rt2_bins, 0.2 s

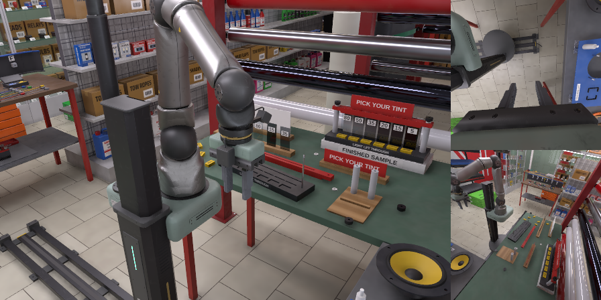R -113 -341 290, 0 0 -100, -2 -100 0, 40. Base. Camera -654 -767 715, 69 58 -43, 63 -78 -4

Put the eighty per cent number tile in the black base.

0 171 124 117 128 129 125 162 128 128 128
